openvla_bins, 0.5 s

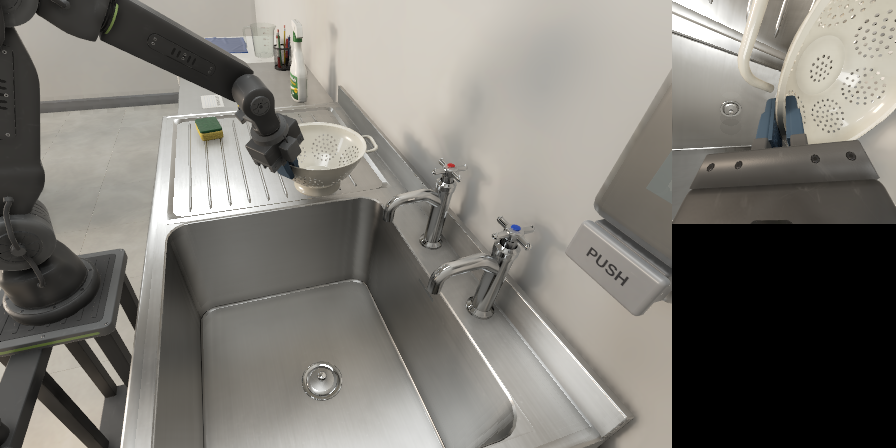R -100 -116 767, 20 51 83, 56 -76 33, 9. Camera 803, 4 -77 -64

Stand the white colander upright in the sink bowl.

97 195 86 139 183 167 0
